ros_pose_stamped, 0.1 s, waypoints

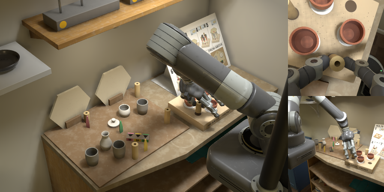R 464 -184 97, -3 -40 -91, -96 -26 14, 20, tips 0 -23 175, 30 96 176, 0 21 177, -30 94 176. Base. Camera -350 920 1163, 58 -55 -60, -69 -73 1
pose: {position: {x: 0.4636, y: -0.1843, z: 0.0974}, orientation: {x: 0.786, y: -0.583, z: 0.112, w: 0.173}}
gripper: {position: 0.0203}
thumb: {thumb_x: 0.0000, thumb_y: -0.0227, thumb_z: 0.1755}
index: {index_x: 0.0303, index_y: 0.0956, index_z: 0.1762}
middle: {middle_x: 0.0000, middle_y: 0.0210, middle_z: 0.1773}
ring: {ring_x: -0.0303, ring_y: 0.0940, ring_z: 0.1761}
base: {forward: 0.0000, left: 0.0000, turn_left: 0.000}

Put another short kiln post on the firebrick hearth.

pose: {position: {x: 0.4636, y: -0.1832, z: 0.0848}, orientation: {x: 0.786, y: -0.582, z: 0.112, w: 0.174}}
gripper: {position: 0.0060}
thumb: {thumb_x: 0.0000, thumb_y: -0.0217, thumb_z: 0.1750}
index: {index_x: 0.0303, index_y: 0.0946, index_z: 0.1762}
middle: {middle_x: 0.0000, middle_y: 0.0195, middle_z: 0.1768}
ring: {ring_x: -0.0303, ring_y: 0.0947, ring_z: 0.1760}
base: {forward: 0.0008, left: 0.0000, turn_left: 0.001}
